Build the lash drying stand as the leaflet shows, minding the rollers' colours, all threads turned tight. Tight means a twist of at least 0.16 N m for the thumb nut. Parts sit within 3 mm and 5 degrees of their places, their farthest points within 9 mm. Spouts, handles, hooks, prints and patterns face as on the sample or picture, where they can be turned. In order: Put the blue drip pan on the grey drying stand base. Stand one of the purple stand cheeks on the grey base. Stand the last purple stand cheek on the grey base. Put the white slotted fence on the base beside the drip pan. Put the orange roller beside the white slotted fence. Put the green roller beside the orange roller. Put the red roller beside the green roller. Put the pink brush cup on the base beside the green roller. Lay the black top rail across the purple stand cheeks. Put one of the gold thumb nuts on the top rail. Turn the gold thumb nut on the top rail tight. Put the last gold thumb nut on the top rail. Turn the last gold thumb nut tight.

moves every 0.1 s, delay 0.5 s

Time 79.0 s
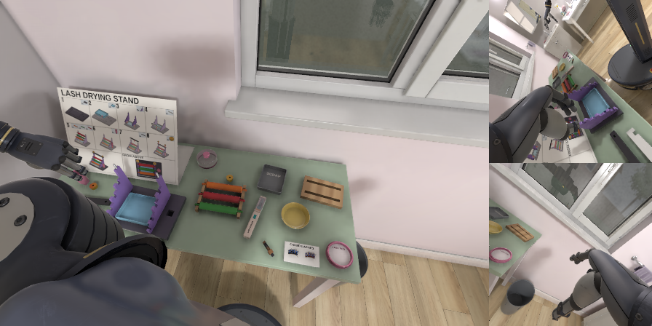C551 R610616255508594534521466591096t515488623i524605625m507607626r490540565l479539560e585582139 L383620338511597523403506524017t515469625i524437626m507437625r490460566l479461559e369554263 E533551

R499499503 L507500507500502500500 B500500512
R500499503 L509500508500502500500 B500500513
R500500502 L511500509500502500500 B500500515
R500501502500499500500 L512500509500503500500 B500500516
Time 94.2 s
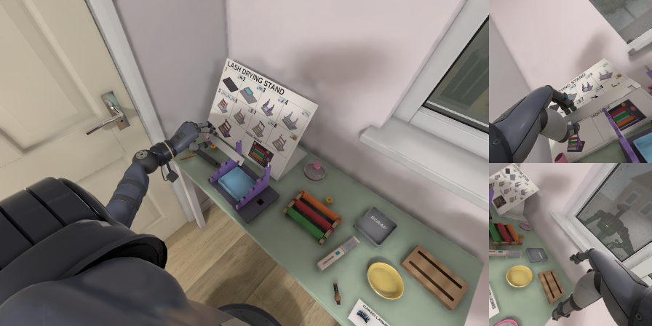C551 R610617255508594533521466592096t515488623i524605625m507607626r490540565l479539560e585582139 L470635385564557551458582461022t515472624i524435626m506435625r490458556l478459551e417623276 E533551

L514517494506502493500
L507517497
L502514499
L500508500500501500500
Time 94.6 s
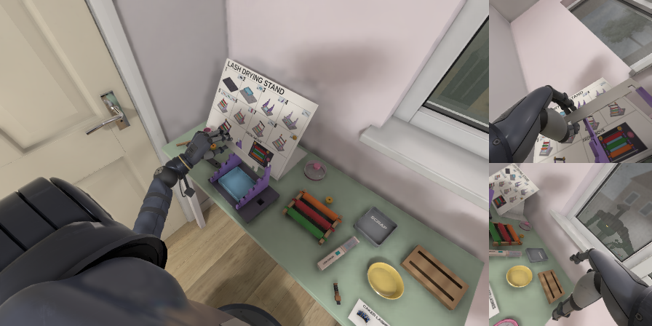C551 R610616255508594533521466592096t515488623i524605625m507607626r490540565l479539560e585582139 L483635380576532556476595478022t515472624i524435626m506435625r490458556l478459551e435630274 E533551

hold
hold
hold
hold
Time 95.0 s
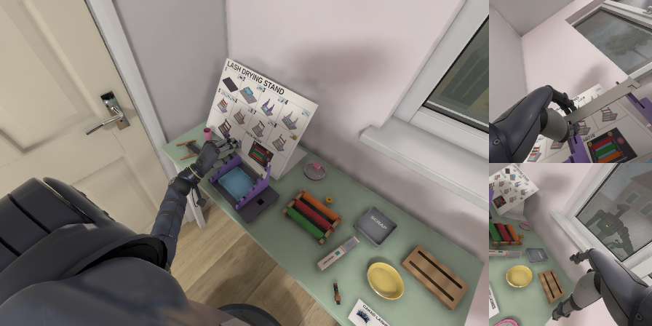C551 R610616255508594533521466592096t515488623i524605625m507607626r490540565l479539560e584582139 L488641378580521556484598486022t515472624i524435626m506435625r490458556l478459551e445631276 E533551

L499502499501498500500
L499504498501496499500
L500506498
L500507499500498499500
L500508500
